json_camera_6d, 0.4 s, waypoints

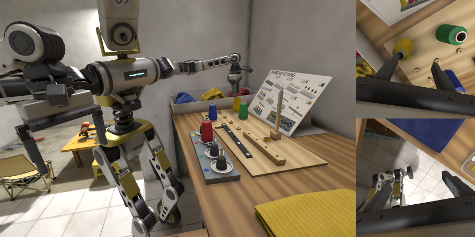R -216 70 353, 9 93 35, -61 33 -72, 110. L 368 -164 1064, 13 93 33, -56 35 -76, 72. Base. Camera 1208, -9 -93 -35
{"right": {"position": [-0.216, 0.070, 0.353], "rotation": [0.786, 0.150, -0.599, -0.611, 0.334, -0.718], "gripper": 0.110}, "left": {"position": [0.368, -0.164, 1.064], "rotation": [0.822, 0.088, -0.563, -0.555, 0.347, -0.756], "gripper": 0.072}, "base": [0.000, 0.000, 0.000]}

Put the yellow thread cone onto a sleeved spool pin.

{"right": {"position": [-0.216, 0.070, 0.353], "rotation": [0.786, 0.151, -0.599, -0.611, 0.334, -0.718], "gripper": 0.110}, "left": {"position": [0.390, -0.175, 1.095], "rotation": [0.791, 0.148, -0.594, -0.605, 0.338, -0.721], "gripper": 0.072}, "base": [0.000, 0.000, 0.000]}
